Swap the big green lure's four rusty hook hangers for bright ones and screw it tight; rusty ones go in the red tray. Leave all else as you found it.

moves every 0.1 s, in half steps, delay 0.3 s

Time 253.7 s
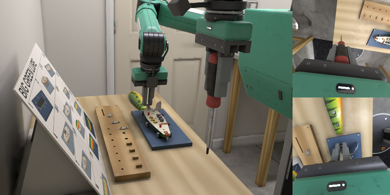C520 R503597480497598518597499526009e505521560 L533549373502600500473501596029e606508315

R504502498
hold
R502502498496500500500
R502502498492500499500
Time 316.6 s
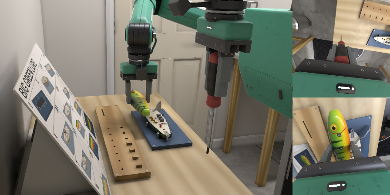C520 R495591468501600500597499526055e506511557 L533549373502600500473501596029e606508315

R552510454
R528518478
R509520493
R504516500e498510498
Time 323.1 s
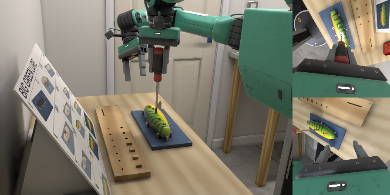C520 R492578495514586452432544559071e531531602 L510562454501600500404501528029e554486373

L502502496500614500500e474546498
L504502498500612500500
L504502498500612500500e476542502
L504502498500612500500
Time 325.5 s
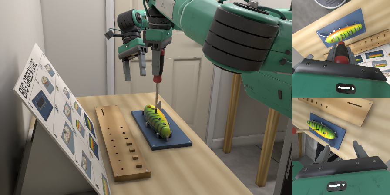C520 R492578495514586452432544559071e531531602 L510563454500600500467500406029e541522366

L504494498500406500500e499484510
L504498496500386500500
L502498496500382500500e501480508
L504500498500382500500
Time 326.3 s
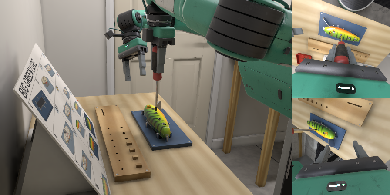C520 R492578495514586452432544559071e531531602 L510561454501600500548499412029e542517366

L506498498500382500500
L506498500500382500500e501476514
L504500500500382500500
L504500500500382500500e503472516
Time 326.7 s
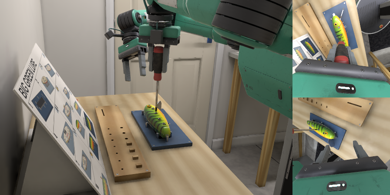C520 R492578495514586452432544559071e531531602 L510561453500600500599499483029e544511366

L504498500500380500500
L504498500500380500500e504472520
L504498500500382500500
L504498500500382500500e504470522
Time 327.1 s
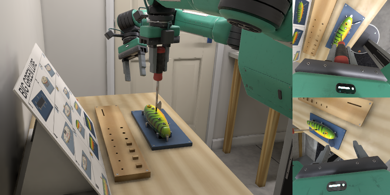C520 R492578495514586452432544559071e531531602 L510561454501600500582499557029e546505366

L504500500500382502500
L502500502500382502500e506468524
L502498502502382500500
L502498500500380500500e506466530
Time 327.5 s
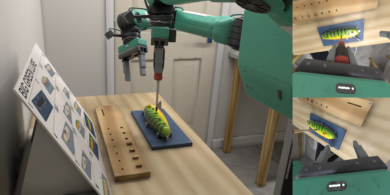C520 R492578495514586452432544559071e531531602 L511561454501600499496501600029e549497368

L502500498500390500500
L502498500500432502500
hold
L504500498500496500500
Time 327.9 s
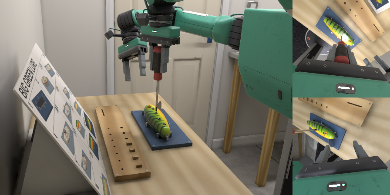C520 R492578495514586452432544559071e531531602 L510561454501600499420501560029e553489371

hold
hold
L504502498
L502508498
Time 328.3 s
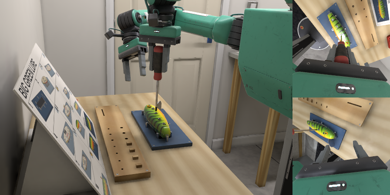C520 R492578495514586452432544559071e531531602 L510561454501600499409501542029e554486373

L502510498
L502508498500506500500
L504504498500548500500e482524505
L504502496500594500500
L504502496500616500500e473548494
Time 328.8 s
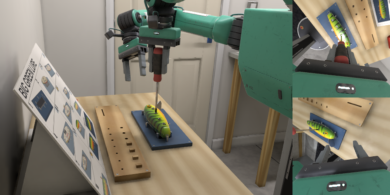C520 R492578495514586452432544559071e531531602 L510562454501600499409501542029e553486372

L504502496500618500500
L504502498500618500500e476546498
L504502498500618500500
L502502498500618500500e478544502
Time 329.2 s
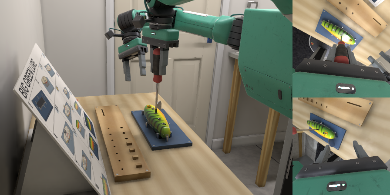C520 R492578495514586452432544559071e531531602 L510563454501600500448501585029e551492370

L502502498500618500500
L502502498500618500500e479540508
L504502498500620500500
L504502498500620500500e481538510
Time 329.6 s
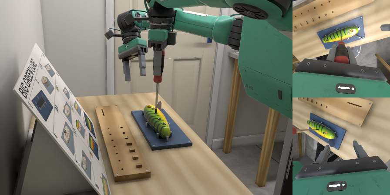C520 R492578495514586452432544559071e531531602 L510563454500600500522500597029e548500367

L502502498500618500500
L502502498500618498500e483534511
L502502498500620500500
L504502498500620500500
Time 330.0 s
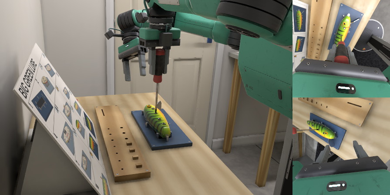C520 R492578495514586452432544559071e531531602 L510563454500600500594500533029e546508366

L504502498500618500500e485530513
L504502500498618500500
L504502500498618500500e485526517
L502502500498618498500
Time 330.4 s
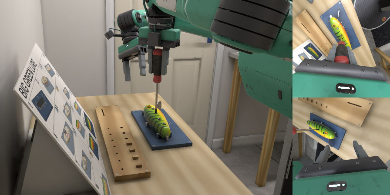C520 R492578495514586452432544559071e531531602 L510563454501600500585500447029e544514365

L502502498500620498500e487524515
L504502498500618500500
L504500498500610500500
L504494498498570500500
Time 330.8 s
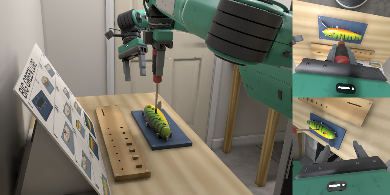C520 R492578495514586452432544559071e531531602 L510563454501600499513499401029e542519366

L502488498498516500500
L502488498500454500500e497482514
L502494498500406500500e499480512
L504498498500386500500
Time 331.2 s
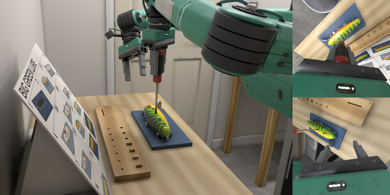C520 R492578495514586452432544559071e531531602 L510562454501600500442500418029e541523367

L504498498500382500500e501482508
L504498496500382500500
L504498496500382500500e501482508
L506500498500382500500
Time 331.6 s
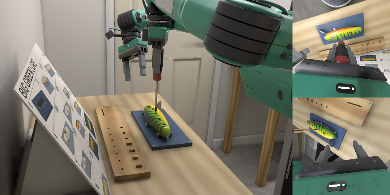C520 R492578495514586452432544559071e531531602 L510561454501600499495499400029e542519367

L506498498500382500500e501476512
L506500498500382500500
L506498500500382500500e503476512
L506500500500382500500
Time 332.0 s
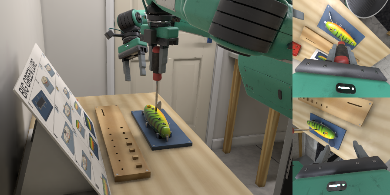C520 R492578495514586452432544559071e531531602 L510561453501600500575499434029e543514366

L504498500500380500500e501476516
L504498500500382500500
L504498500500382500500e503470518
L504500500500382500500
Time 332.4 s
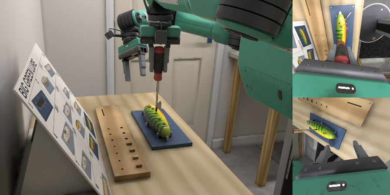C520 R492578495514586452432544559071e531531602 L510561453501600500600499505029e546508366

L504500502500380502500e504470522
L504500502500380500500
L504498500500382500500e504468526
L502498500500382500500
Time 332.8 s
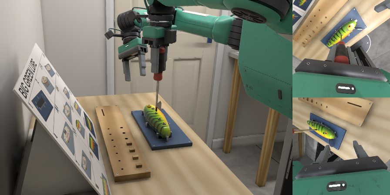C520 R492578495514586452432544559071e531531602 L511561454501600500549500587029e548500367

L502498500500382502500e506466530
L502500500500382502500
L502498500500390500500e507468532
L502498500502430500500
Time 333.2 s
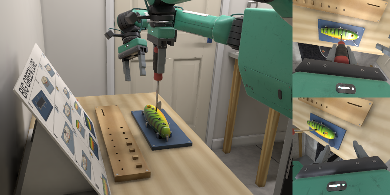C520 R492578495514586452432544559071e531531602 L511561454501600499463501593029e551492370

hold
hold
L502500498500500500500
hold
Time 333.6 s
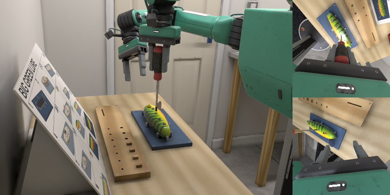C520 R492578495514586452432544559071e531531602 L510561455501600500410501544029e555484373

L504504498
L504508496
L502510496
L502508498500508500500
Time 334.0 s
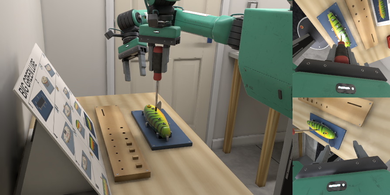C520 R492578495514586452432544559071e531531602 L510561454501600500409501542029e555484373

L504504498498548500500
L504502498500594500500e476540498
L504502496500614500500
L504502496500618500500
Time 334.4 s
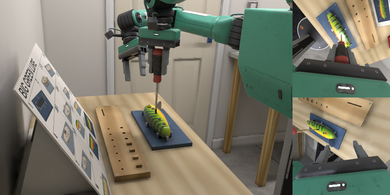C520 R492578495514586452432544559071e531531602 L510563454501600500410501544029e554485373

L504502496500620500500e474548496
L504502498500620500500
L504502498500618500500e476544504
L502502498500618500500
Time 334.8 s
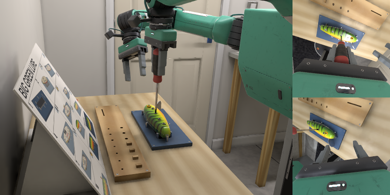C520 R492578495514586452432544559071e531531602 L510563454500600499457501590029e551494369

L502504498500618500500e478544504
L502504498500618500500
L504504498500618500500e483538507
L504504498500620500500
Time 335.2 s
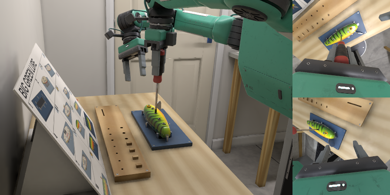C520 R492578495514586452432544559071e531531602 L510563454500600500553500585029e548502367

L502504498500618498500e483536509
L502504498500618498500
L504504498500618500500e483536511
L504504498500620500500
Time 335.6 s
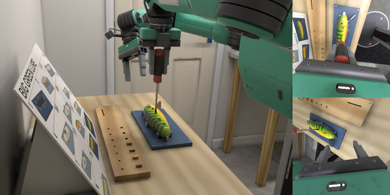C520 R492578495514586452432544559071e531531602 L510563454500600500599500512029e545509366

L504504500500620498500e485528515
L504504500498618498500
L504504500498618500500
L504504498500618498500e487528513
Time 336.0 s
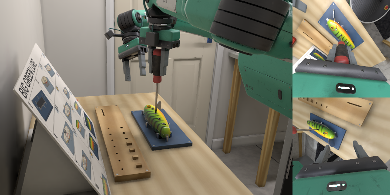C520 R492578495514586452432544559071e531531602 L510563454500600500579500439029e543515365

L504504498500620498500
L504502498500612500500
L504496498498570500500
L502488498498516498500
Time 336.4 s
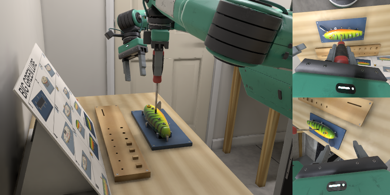C520 R492578495514586452432544559071e531531602 L510563454501600500491500400029e542519366

L502488498498454500500e497482514
L504494498500406500500e499478512
L504498498500386500500
L504500496500382500500e501482508
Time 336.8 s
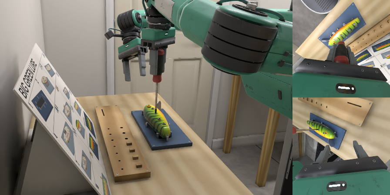C520 R492578495514586452432544559071e531531602 L510562454501600499443500418029e541522367

L504498496500382502500
L504498498500382502500
L506498500500382500500e501480510
L506500498500380500500
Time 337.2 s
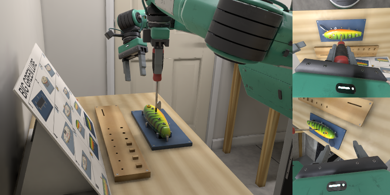C520 R492578495514586452432544559071e531531602 L510561454502600499517499402029e542517366

L506498498500380500500e503476510
L506500498502382500500
L504498500500382500500e503474514
L504500500500382500500
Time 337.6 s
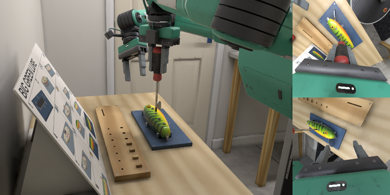C520 R492578495514586452432544559071e531531602 L510561453501600499588499452029e544512366

L504498502500382500500e501472518
L504498500500382500500
L504498500500382500500e504470520
L504500500500382500500
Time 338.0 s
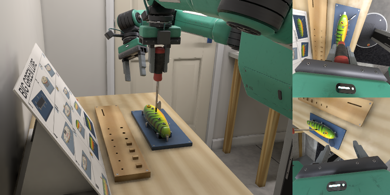C520 R492578495514586452432544559071e531531602 L510561453501600500593499538029e546505366

L504498500500382500500e506468524
L502500500502380502500
L502498500500380502500e506468526
L502498500500382500500
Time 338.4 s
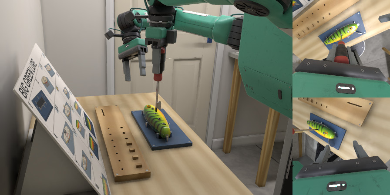C520 R492578495514586452432544559071e531531602 L511561454501600499529500596029e549498368

L502498500500382500500e507466534
L502500500500390500500
L502498500500430502500
L504500498500476502500
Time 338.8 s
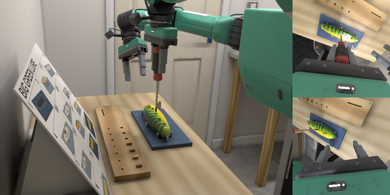C520 R492578495514586452432544559071e531531602 L510561454501600499443501582029e552489371

hold
L502500498500500500500
hold
L504504498
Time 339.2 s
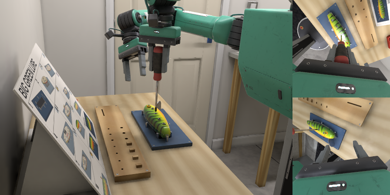C520 R492578495514586452432544559071e531531602 L510561454500600499409501542029e555484374

L504508498
L502508498
L502508498500508500500
L504506498500548500500e480526504
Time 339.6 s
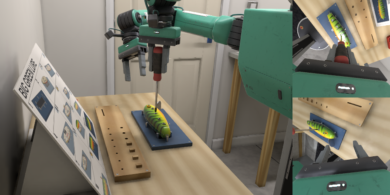C520 R492578495514586452432544559071e531531602 L510561454500600499409501542029e555484374

L504504496500592500500
L502504496500614500500e471550492
L502504496500620498500
L504504496500620500500e474548498
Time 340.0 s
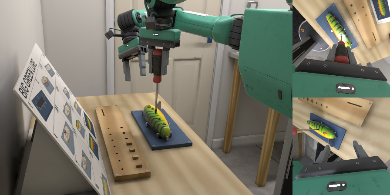C520 R492578495514586452432544559071e531531602 L510563454501600499412501548029e554486373

L504504498500620500500
L504504498500620500500e476546502
L502504498500620500500
L502504496500620500500e478544504
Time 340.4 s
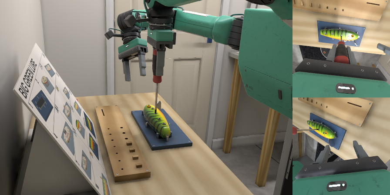C520 R492578495514586452432544559071e531531602 L510563454501600500488500599029e550495369

L502504496500620500500
L504504498500620500500e480540506
L504504498500620500500
L502504498500620500500e483536509
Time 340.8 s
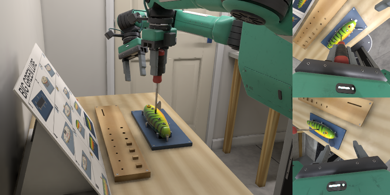C520 R492578495514586452432544559071e531531602 L510563454500600500570500571029e547503367

L502504498500620498500
L502504498500620500500e483532513
L504504498500620500500
L504504498500620500500
